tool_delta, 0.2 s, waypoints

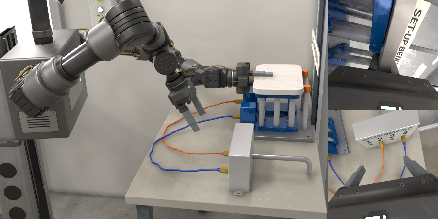R 70 605 1314, 44 89 -10, -22 0 -98, 110. L 352 596 1618, 97 -1 -23, -1 -100 0, 20. Base. Camera 771, -2 40 92, 100 6 0

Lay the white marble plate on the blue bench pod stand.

R501500499499500501500 L504498501500500500530 B500500500
